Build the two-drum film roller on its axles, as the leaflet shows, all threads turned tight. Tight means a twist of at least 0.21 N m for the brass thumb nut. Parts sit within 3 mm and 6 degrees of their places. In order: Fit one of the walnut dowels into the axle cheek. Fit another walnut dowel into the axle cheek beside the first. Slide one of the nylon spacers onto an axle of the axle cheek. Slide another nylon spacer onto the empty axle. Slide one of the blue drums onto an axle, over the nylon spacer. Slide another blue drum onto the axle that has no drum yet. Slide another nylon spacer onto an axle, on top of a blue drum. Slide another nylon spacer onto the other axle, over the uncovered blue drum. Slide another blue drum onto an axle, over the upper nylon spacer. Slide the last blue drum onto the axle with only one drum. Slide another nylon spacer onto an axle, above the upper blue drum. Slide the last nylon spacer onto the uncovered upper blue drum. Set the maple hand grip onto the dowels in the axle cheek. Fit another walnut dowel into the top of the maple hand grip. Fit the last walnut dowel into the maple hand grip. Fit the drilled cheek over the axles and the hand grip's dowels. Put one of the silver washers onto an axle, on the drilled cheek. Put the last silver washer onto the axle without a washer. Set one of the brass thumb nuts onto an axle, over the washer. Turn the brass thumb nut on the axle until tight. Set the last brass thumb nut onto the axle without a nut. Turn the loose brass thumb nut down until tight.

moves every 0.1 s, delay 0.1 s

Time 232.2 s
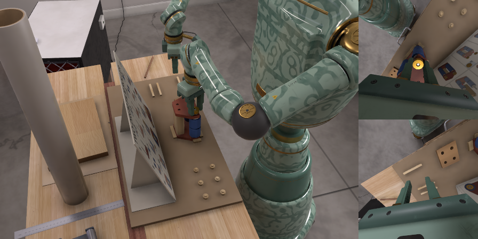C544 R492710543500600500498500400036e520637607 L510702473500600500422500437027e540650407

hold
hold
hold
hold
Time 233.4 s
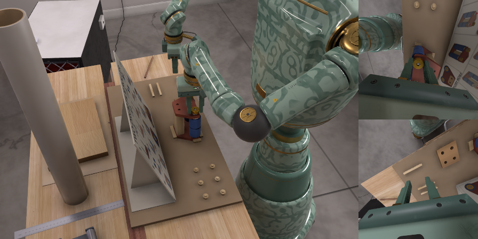C544 R492710543500600500498500400036e520637608 L510702473500600500400500504028e541654408

L501500500500509500500
hold
hold
hold
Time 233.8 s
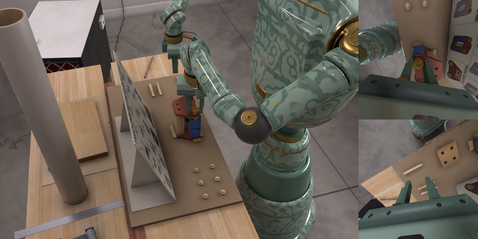C544 R492710543500600500498500400036e520637608 L510702473500600500401500512027e542655409

hold
hold
hold
hold
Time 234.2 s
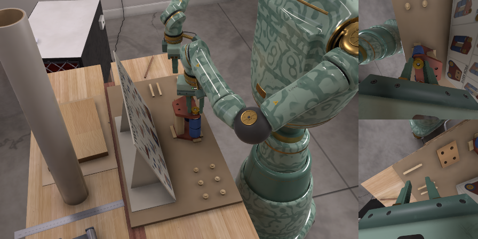C544 R492710543500600500498500400036e520637607 L510702473500600500401500512027e542655409

hold
hold
L501500500500500500510
L501500500500500500509
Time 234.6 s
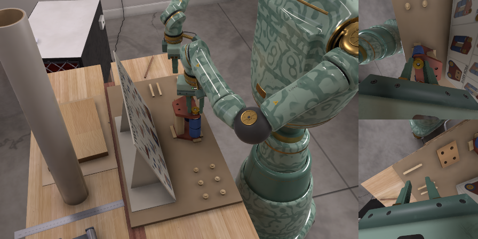C544 R492710543500600500498500400036e520637607 L510702473500600500401500512027e542655409

L501500500
L501497500
L500492500
L501484498
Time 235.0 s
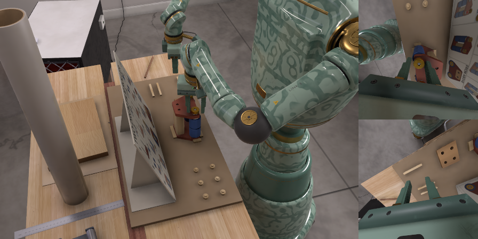C544 R492710543500600500498500400036e520637607 L510701473500600500401500512036e542654409

L503475496500500500504
L507467490
L511464483
L513466480
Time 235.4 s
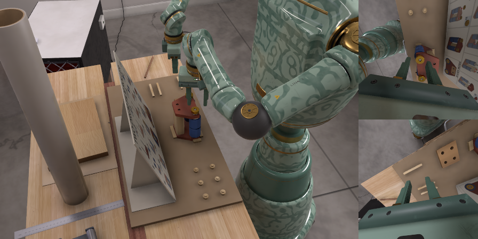C544 R492710543500600500498500400036e520637607 L512690470499600500401499512040e540647405

L513470480
L510477484
L507485489
L504492494
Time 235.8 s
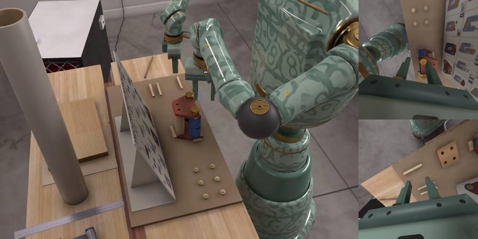C544 R492710543500600500498500400036e520637608 L517679462499600500401499512040e542636395

hold
L501499500
hold
hold
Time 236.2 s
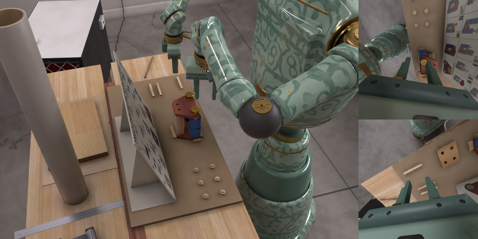C544 R492710543500600500498500400036e520637608 L517678462500600500401500512040e542635395

hold
hold
hold
hold
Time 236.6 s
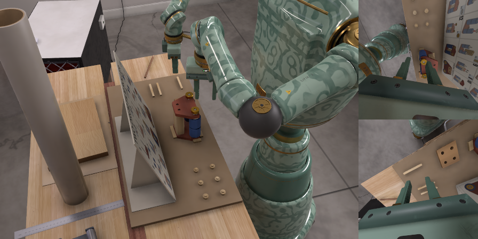C544 R492710543500600500498500400036e520637607 L517678462500600500401500512040e542635395

hold
hold
hold
hold
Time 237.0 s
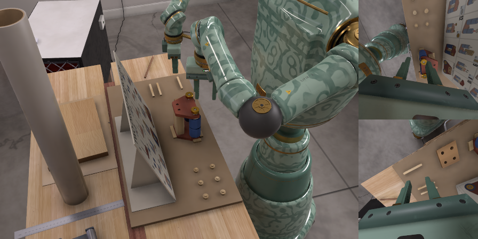C544 R492710543500600500498500400036e520637607 L517678462500600500401500512040e542635395

done
